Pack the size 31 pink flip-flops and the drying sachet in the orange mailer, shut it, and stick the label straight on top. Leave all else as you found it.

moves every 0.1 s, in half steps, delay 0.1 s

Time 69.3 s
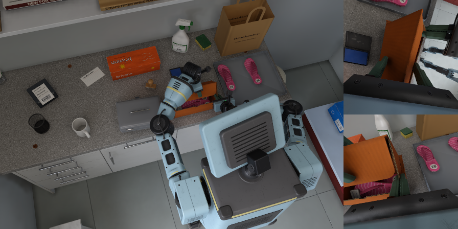C566 R582879452479557579597500525002e669852413 L553868452526597503529495404068e505830382

hold
hold
hold
hold
R505490485
R512472459
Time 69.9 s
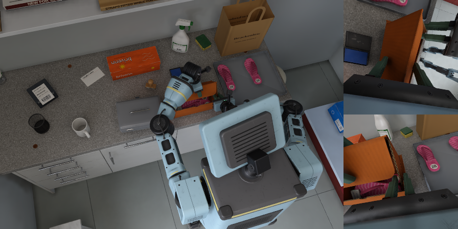C566 R582879451479558579597500525016e670852413 L553868452526597503529495404069e505830382

R527464455500496500500
R547470467500490500500
R566482491500482500500 L502510496508500502500
R577496520500476500500e621466459 L504520491520500505500
R576506536500470500500e627460447 L506526487525500507500
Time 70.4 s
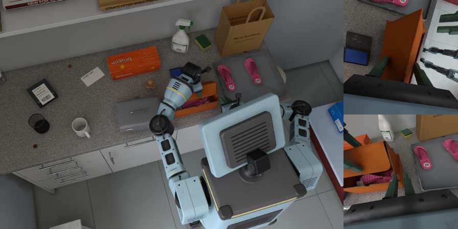C566 R594872444471558576594500535016e689847408 L553869451525597508529500404069e501832381

R569508541500466500500e613460438 L507526486527500508500
R563508540500470500500 L507528486527502508500
R553506534500474500500 L506526487527502508500
R533506520500482500500 L503528488523502507500
R513500510 L504530486522502506500
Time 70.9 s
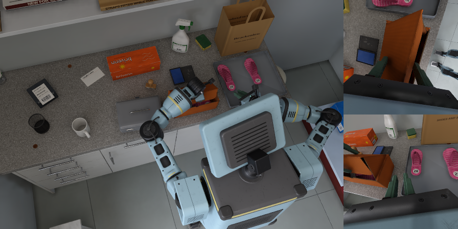C566 R612873454452558566581500559016e711838394 L555875448517593534528529408069e491837375

R501500503 L504528486508500502500
L505524485486500496500
L503516488480500495500
hold
hold
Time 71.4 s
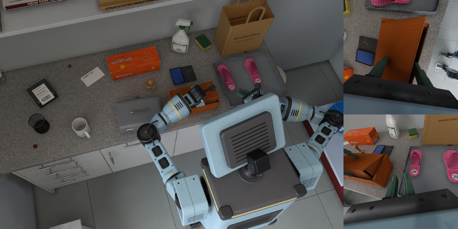C566 R612873455451557566580500560016e711838394 L555879445517592535528529408069e490839374

hold
R524498509497486496484 L504510486484500497529
R547494518494472495500 L507514475472500494500
R558488523494470495500 L507518475472500494500
R554488521496470494500 L505520480477500493500
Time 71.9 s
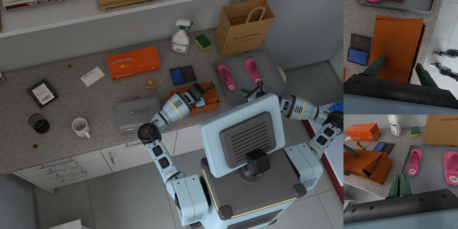C566 R619872457444561557571500570000e717832389 L557880441520595523528517406098e492839375

R552490520496470494500 L504522486480500495500
R551490519495472496500 L502522492486500496500
R551490517495472496500 L503522495492500498500
R550490517496472494500 L500526496494500499500
R542492513497476496500 L500530496
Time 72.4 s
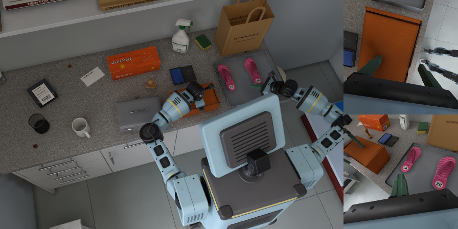C566 R634869462435566538550500586000e720829385 L557883439523596514529507404098e493841375

R519498507498486499500
R503500504 L500518496
L500492496
L492464494
L477436492
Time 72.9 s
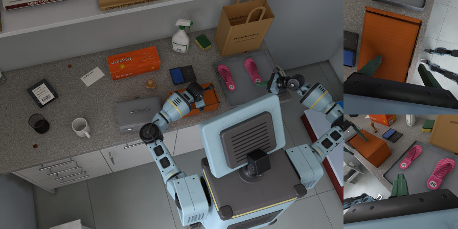C566 R638869463432567531543501590000e720829385 L557882439523596513528506404098e492839376

L466430488496500498500
L464450488
L470470493
L486486498
hold
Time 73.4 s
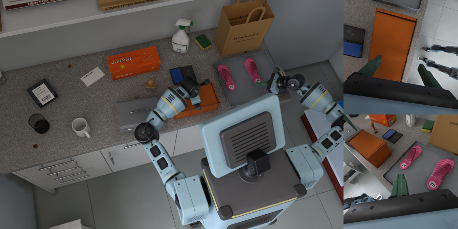C566 R638868463433567532543500590000e720829385 L549868436524596511529504404098e487833373

hold
L500502500
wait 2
R500502500
L500504500
R500502500
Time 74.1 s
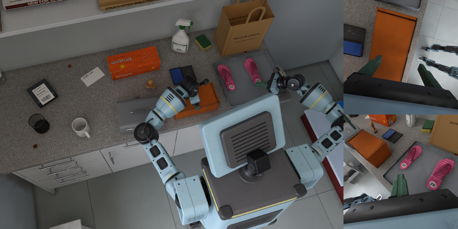C566 R638868463432567532543500590000e720829385 L549868436524597511528504404098e487834373

hold
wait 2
L500500500499500497500
L504500500498498495500
L508500502499498488500e493498497
L513498501499496484500e488496492
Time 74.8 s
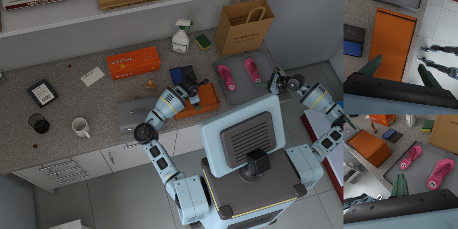C566 R638868463433567532543500590000e720829385 L550868436527596510529502404098e486834373

L513496501498494477500e485498491
L516492503497492472500e482498487
L517490506496490467500e480500486
L517480510495488463500e478498485
L514476513495482458500e475498482
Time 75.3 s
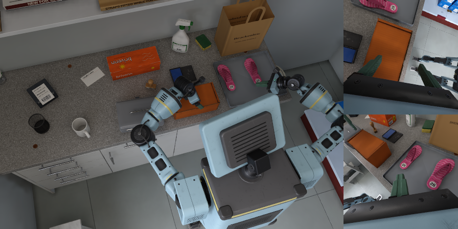C566 R638868463432567532543500590000e720829385 L554866438550586511535491407098e481833370

L510466520497478454500e473498478
L503458528496472452500e472498476
L492454536495468449500e470498475
L476444546497462446500e467496471
L459442556495456445500e468498470
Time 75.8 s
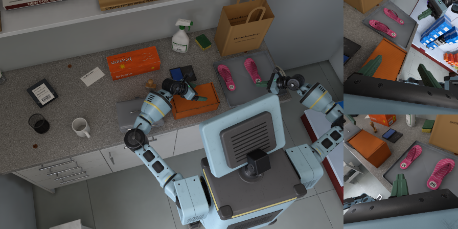C566 R638868463432567532543500590000e720829385 L554854445578557525549469419098e473832363

L439440564495450445500e469498468
L417442569495444445500e470498466
L392446571492440446500e469496463
L370456570491436447500e469496463
L349470564491432449500e470498464
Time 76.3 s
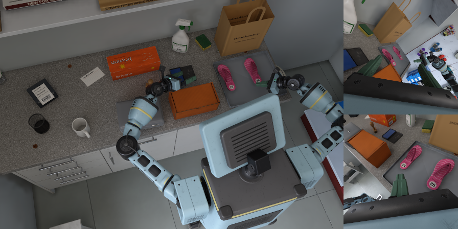C566 R638868463432567532543500590000e720829385 L531839464574518564558436450098e465831354

L330484553489430453500e471498462
L317496538487430456500e474496461
L308514523485430457500
L309528503484430459500
L311542484480430462500e480496462
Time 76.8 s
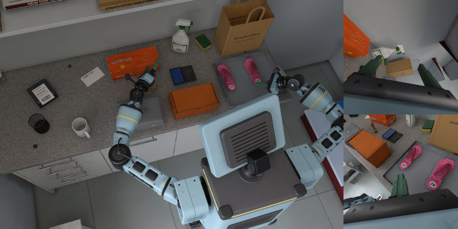C566 R638868463432567532543500590000e720829385 L482838474523506597541409496098e458829343

L319552466479434466500e482498463
L336560450479438468500e483498466
L353566438479442470500e484498468
L371564431480446473500
L391560427481452475500
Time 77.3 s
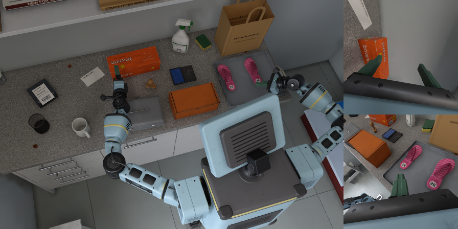C566 R638868463433567532543501590000e720829385 L436853461470526592502404528098e453829334

L409558426480458477500
L426550432482464481500
L442542440485470484500
L456536448486476487500
L472526460489482490500
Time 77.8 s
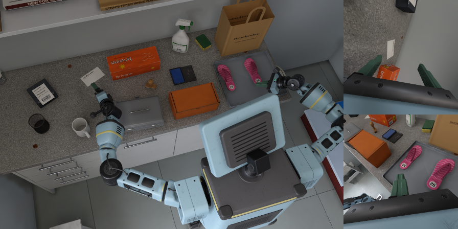C566 R638868463433567532543500590000e720829385 L414867443448548571472412539098e451829328

L481518474494488495500
L491510487497494496500
hold
hold
hold
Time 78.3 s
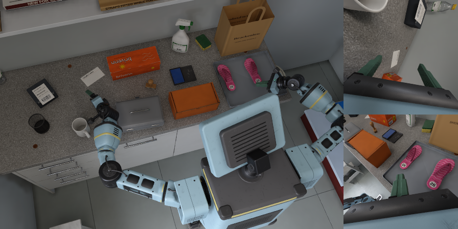C566 R638868463433567532543500590000e720829385 L410871438445553565465415540098e451829327

hold
L502498501
L502496501
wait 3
B500501500
B501504500
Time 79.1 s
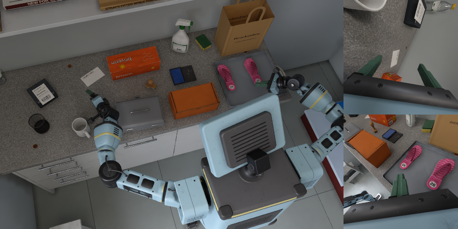C566 R638868463432567532543500590000e720829385 L411870438445553565466415540098e451829327

B502509500
B503514500
B504518500
B506523500
B506527500
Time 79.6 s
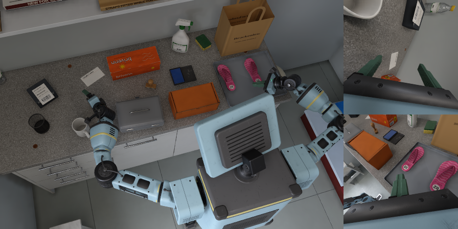C566 R631868463432567532543500590000e712829385 L404870438445553565466415540098e442829326

B507530500
B507532500
B508534500
B508536500
B508536500
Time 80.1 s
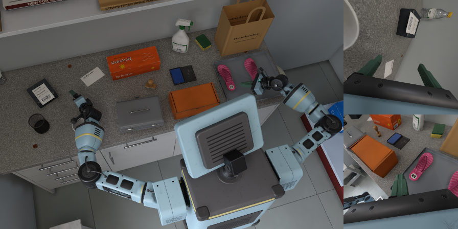C566 R613868462432567532543500590000e693829384 L386870437445553565466415540098e424829326

B508536500
B508535500
B507533500
L502500501 B507530500
B507527500
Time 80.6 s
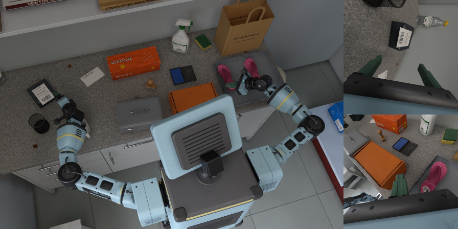C566 R593868461433567532543500590000e674829383 L365870436445553565465415540098e404829325

B506524500
B504520500
B503515500
B502510500
B501506500
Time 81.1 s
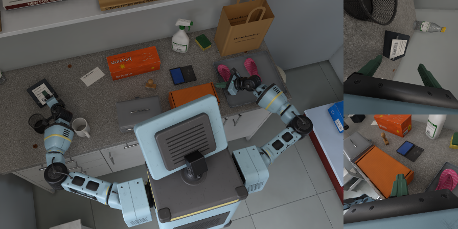C566 R581868460433567532543500590000e664829382 L354871435445553565465415540098e394829324

hold
hold
hold
L493520510500500500460
L484542521
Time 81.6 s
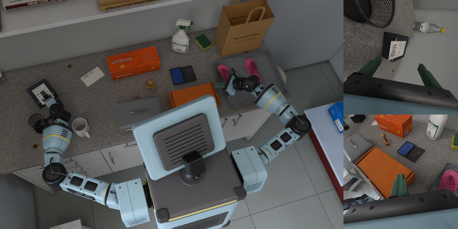C566 R580868460432567532543500590000e663829382 L353871435445553565466415540098e394830325

L481548526
L481540526
L482530525
L481524522
L480520524
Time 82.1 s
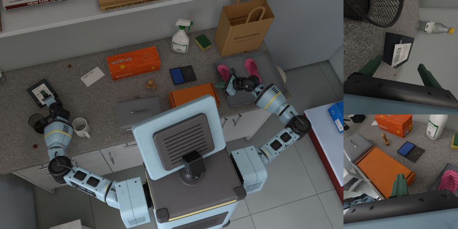C566 R580868460433567532543500590000e663829382 L348882442445553565465415540085e398835335

L481518522
L490512513
hold
hold
L498498499
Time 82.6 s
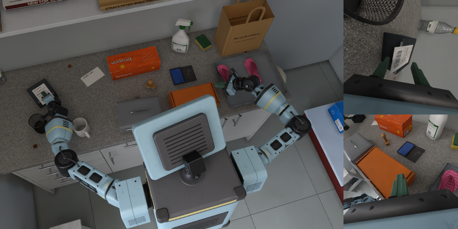C566 R580868460433567532543500590000e663829382 L345885446445553565465415540058e401836340

hold
L500500500500500500460
L502500501500500500460
L500500500500498500460
L500500500500500500460
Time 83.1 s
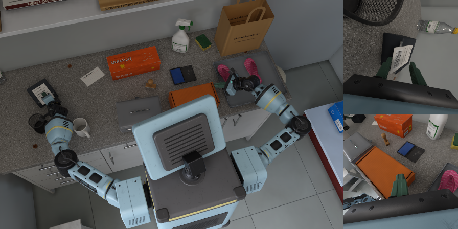C566 R580868460433567532543500590000e663829382 L345885446445553564465415540034e401836341

hold
hold
hold
hold
L498492504499500502500
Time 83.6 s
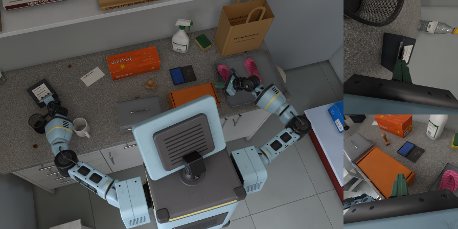C566 R580868460432567532543500590000e663829382 L345885446445553564465415540000e401836340

L495476506
L492464507
L494462508
L496456503
L501452498
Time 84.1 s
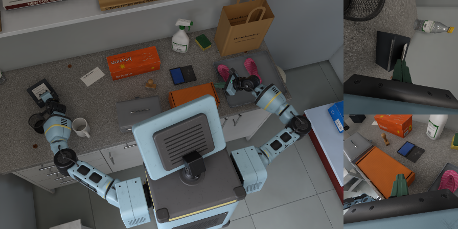C566 R580868460433567532543500590000e663829382 L343877447445553564466415540000e401832341

L507446494
L519438493502500501500e485466475
L538440509505506503500
L561454540510516507500
L579468563514522509500
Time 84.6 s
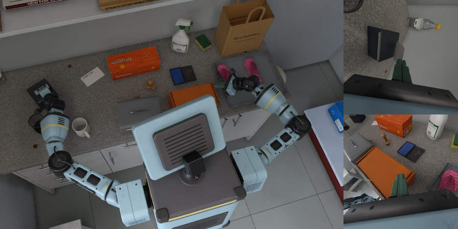C566 R580868460432567532543500590000e663829382 L350861448446550568469413539000e398826337

L585476573516526508500
L590480571518526508500
L597484565516526508500
L600484560515528505500
L602484556515530505500e517508526
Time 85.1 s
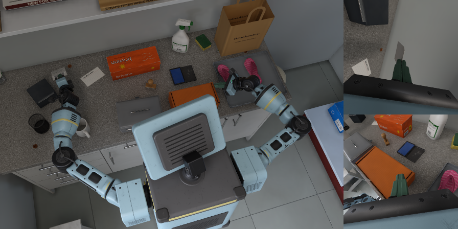C566 R580868460433567532543500590000e663829382 L375855467462535586484406531000e402830344

L604486551514530504500
L609488545513530501500
L610494538513530501500
L612490535513530501500
L614492529511530501500
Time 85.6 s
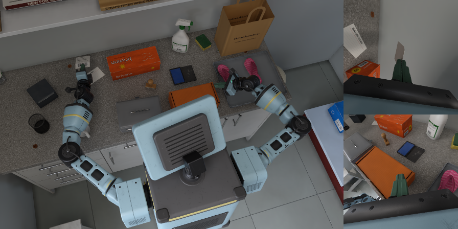C566 R580868460433567532543501590000e663829382 L404852480487522597495403522000e407834351

L615494523509530500500
L619498516506532501500
L617498510506532501500
L616498506507532499500
L617500500505532498500
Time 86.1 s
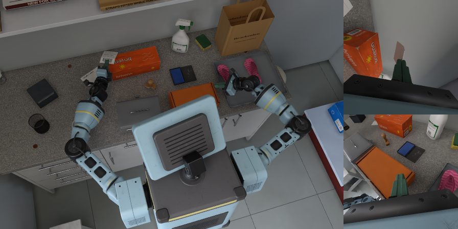C566 R580868460433567532543500590000e663829382 L437851485516515598500401515000e413836356

L618502493504532500500
L618502489504532502500
L616506484502532501500
L614506478500534500500
L614510474500534500500
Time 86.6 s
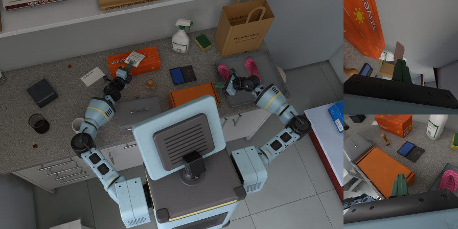C566 R580868460433567532543500590000e663829382 L469851482545512589505401511000e418835362

L612510468500534500500
L611512461499534502500
L609512456498534504500
L606514452496534503500
L604518447496534505500
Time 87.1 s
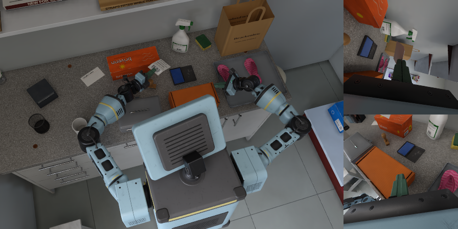C566 R580868460433567532543500590000e663829382 L500854472570513570509401509000e425831368

L601518444497534505500
L597518439497532507500
L595520434494534508500
L590522430494534508500
L581522434496530509500
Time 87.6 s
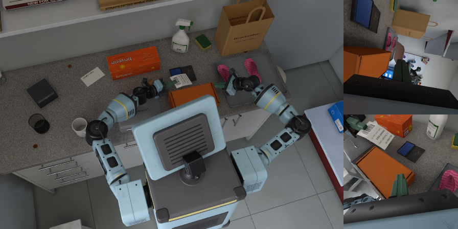C566 R580868460433567532543500590000e663829382 L528860455588520543518402509000e434826374

L566520445496526509500
L543512465497518505500
L518506484
L502500496
hold
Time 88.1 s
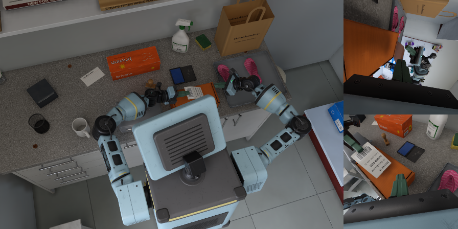C566 R580868460433567532543500590000e663829382 L541863445592526528525403507000e439824377

hold
hold
R471510486 L503516504498500504500
R442520473 L506530505497500505500
R438526473 L505534503497498507500
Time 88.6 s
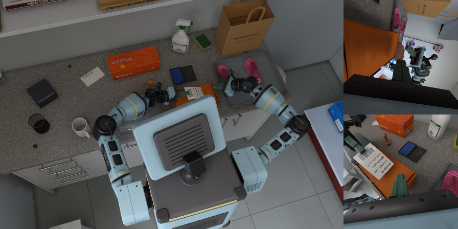C566 R576870458433567531543501590000e663829383 L541865445592527528526404508000e440824377

R448526480 L501530503498498508500
R457528484 L500528500498500508500
R464532488 L498530499497500507500
R469532490 L498530499498500508500
R471530491 L498528499498500508500
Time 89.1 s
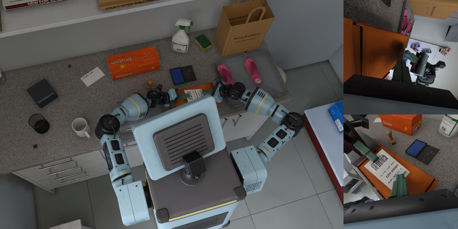C566 R563878454433567532543500590000e658832387 L541874446590534528533406510000e443825378

R482516496 L498516499497500505500
hold
hold
hold
hold
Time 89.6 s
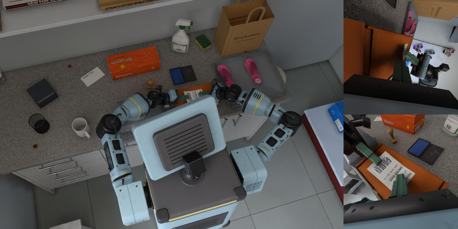C566 R560881453432567532543500590000e657834389 L541877446588538527536407511000e445824379

hold
hold
L501500498
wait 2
R503504499
hold
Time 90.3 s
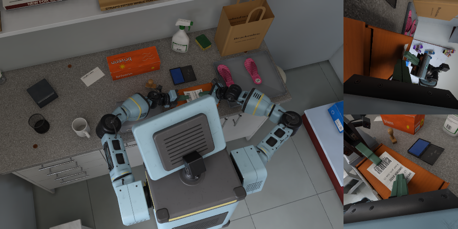C566 R560881453432567532543500590000e657834389 L541877445588538528536407511000e444824379

R502506501
R500506500
hold
L500500500
hold
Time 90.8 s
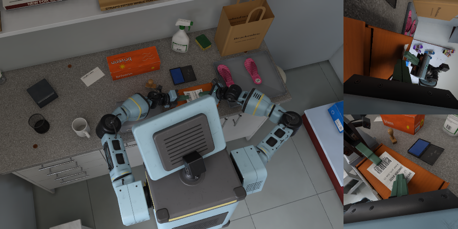C566 R560881453432566532543500590000e657834389 L541877445588538528536407511000e444824379

hold
L500500500500500500514
hold
hold
R502506501
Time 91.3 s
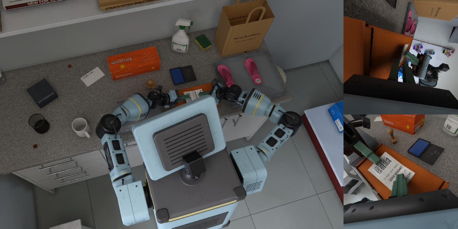C566 R560881453432566532543500590000e657834389 L541877445588538528536407511014e444825379

L488498497
L470492493
L455484488
L451476482
R500500500 L447464477e452458475
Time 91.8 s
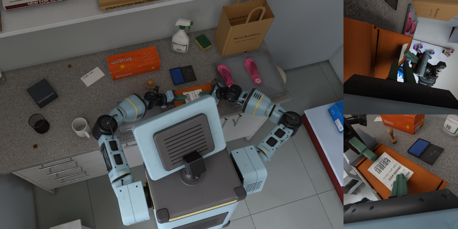C566 R560881453432566532543500590000e657834389 L534874443588538528536407511014e437821375

R502488501 L440448472
R482482496 L436440468
R448486484 L432436466
R442504482501500498500 L437446469
R469520490 L450456474
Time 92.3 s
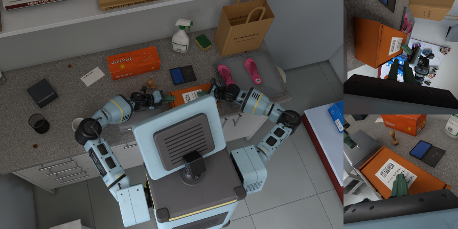C566 R553879451433567532543500590000e653835393 L517860435588538528536407511014e422807364

R495522497 L470470484
L487488494
R502508501
L501502503
R500502500
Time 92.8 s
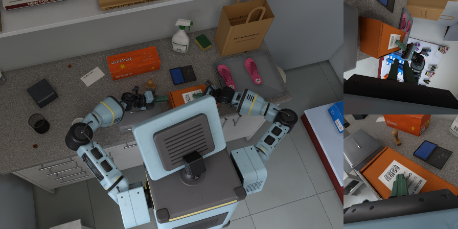C566 R551881450433567532543500590000e652836394 L511854432588538528536407511014e419804361

R503490499
R485484495
R450488485
R441504484e465504528
R468518492 L497502501498500499500
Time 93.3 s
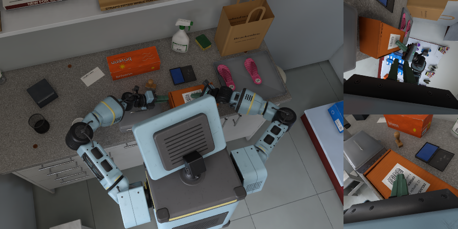C566 R544879448433567532543500590000e648836398 L511854432588538528536407511014e419804361

R492518498 L500500500
hold
hold
hold
hold
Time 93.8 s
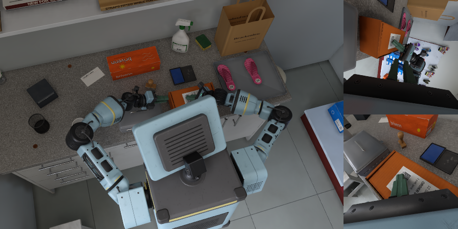C566 R542881448433567532543500590000e647837398 L511854432588538527536407511014e419804361

hold
R504482500498500499540 L500500500500500500540
R511458501498500499540 L500500500500500500540
R527446499500500500540 L500498500500500500540
R549452494500500500540 L500500500500500500540
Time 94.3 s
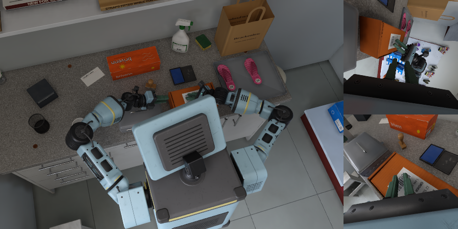C566 R543875448433567532543500590029e649834396 L511854432588538527536407512036e419804360

R570458493500500500534 L500500500500500500527
R581464492
R584468491
R583468492 L500502500
R583468492
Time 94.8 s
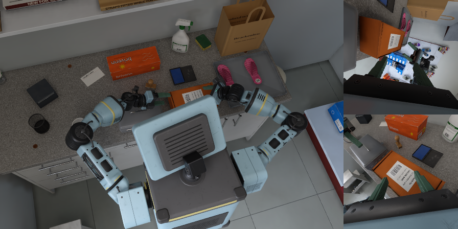C566 R564864445433567532543500590070e663828381 L511854432589538527536407511070e419804360

R581468492
R567472494
R551480495
R528490497
hold
